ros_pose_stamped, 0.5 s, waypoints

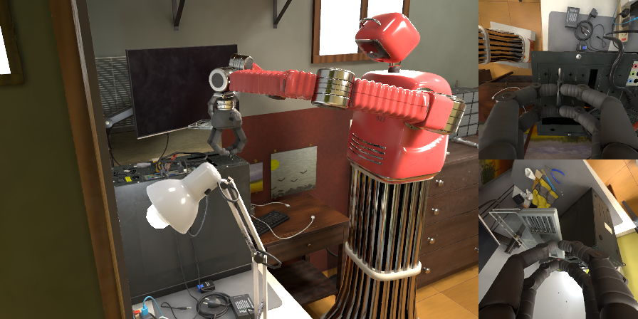R 600 -233 477, 52 32 -79, -73 65 -21, 0, tips 19 -9 145, 18 7 144, -18 5 145, -18 -4 146. L 611 10 408, 0 0 -100, 98 17 0, 3, tips 19 10 131, 18 -9 131, -18 -9 131, -18 10 131. Camera 841 1113 758, -22 -92 -31, -97 24 -3
right_pose: {position: {x: 0.6000, y: -0.2334, z: 0.4771}, orientation: {x: -0.416, y: 0.851, z: 0.032, w: 0.319}}
right_gripper: {position: 0.0001}
right_thumb: {thumb_x: 0.0187, thumb_y: -0.0087, thumb_z: 0.1453}
right_index: {index_x: 0.0184, index_y: 0.0074, index_z: 0.1438}
right_middle: {middle_x: -0.0184, middle_y: 0.0054, middle_z: 0.1451}
right_ring: {ring_x: -0.0184, ring_y: -0.0040, ring_z: 0.1457}
left_pose: {position: {x: 0.6111, y: 0.0100, z: 0.4078}, orientation: {x: 0.643, y: 0.766, z: 0.000, w: 0.001}}
left_gripper: {position: 0.0025}
left_thumb: {thumb_x: 0.0187, thumb_y: 0.0100, thumb_z: 0.1306}
left_index: {index_x: 0.0184, index_y: -0.0086, index_z: 0.1308}
left_middle: {middle_x: -0.0184, middle_y: -0.0089, middle_z: 0.1309}
left_ring: {ring_x: -0.0184, ring_y: 0.0098, ring_z: 0.1311}

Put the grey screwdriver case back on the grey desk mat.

right_pose: {position: {x: 0.6000, y: -0.2400, z: 0.4772}, orientation: {x: -0.394, y: 0.861, z: 0.024, w: 0.319}}
right_gripper: {position: 0.0005}
right_thumb: {thumb_x: 0.0187, thumb_y: 0.0143, thumb_z: 0.1313}
right_index: {index_x: 0.0184, index_y: -0.0215, index_z: 0.1249}
right_middle: {middle_x: -0.0184, middle_y: -0.0273, middle_z: 0.1215}
right_ring: {ring_x: -0.0184, ring_y: 0.0308, ring_z: 0.1208}
left_pose: {position: {x: 0.6117, y: 0.0084, z: 0.4005}, orientation: {x: 0.643, y: 0.766, z: 0.000, w: 0.001}}
left_gripper: {position: 0.0001}
left_thumb: {thumb_x: 0.0187, thumb_y: 0.0079, thumb_z: 0.1295}
left_index: {index_x: 0.0184, index_y: -0.0016, index_z: 0.1268}
left_middle: {middle_x: -0.0184, middle_y: -0.0031, middle_z: 0.1279}
left_ring: {ring_x: -0.0184, ring_y: 0.0023, ring_z: 0.1266}
